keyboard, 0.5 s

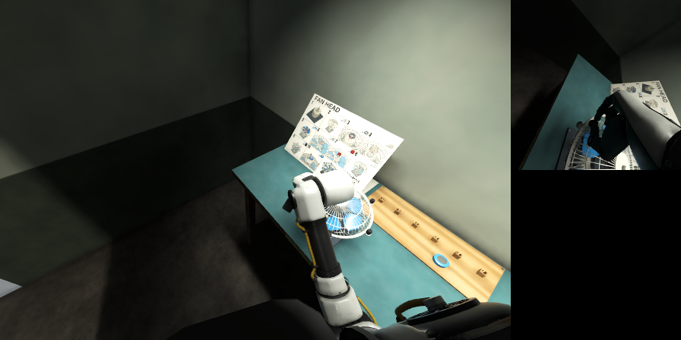R 155 554 398, 18 98 7, -36 -1 93, 2, tips 18 34 106, 18 57 108, 7 45 63, -10 43 56, -22 42 51. Base. Head -15 46. Camera 708, 0 72 69, 100 0 0

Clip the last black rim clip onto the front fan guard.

> a3 f9 s2 k1 e1 l2 x2
